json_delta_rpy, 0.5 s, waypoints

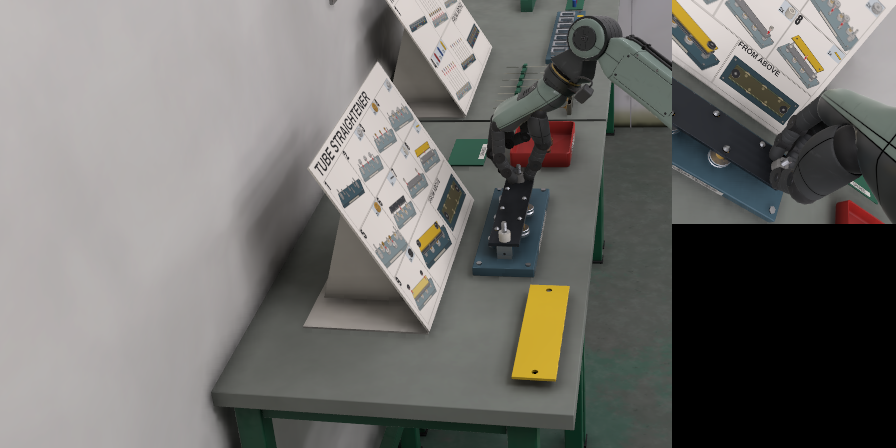R 544 -108 915, 0 0 -100, 99 17 0, 7, tips 18 44 148, 31 69 149, 8 70 149, -13 52 68. Base. Camera 35 1573 1749, 41 -79 -46, -91 -41 -11

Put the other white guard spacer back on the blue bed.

{"arm": {"position": {"x": -1.2, "y": 3.1, "z": -0.6}, "rotation": {"roll": 0.0, "pitch": 0.1, "yaw": 0.0}, "grip": 0.00, "thumb": {"thumb_x": 1.0, "thumb_y": 6.4, "thumb_z": -1.9}, "index": {"index_x": -1.1, "index_y": -4.7, "index_z": -1.5}, "middle": {"middle_x": -0.2, "middle_y": -4.5, "middle_z": -1.3}, "ring": {"ring_x": 0.0, "ring_y": -0.6, "ring_z": 0.3}}, "base": {"forward": 0.1, "left": 0.0, "turn_left": 0.0}}
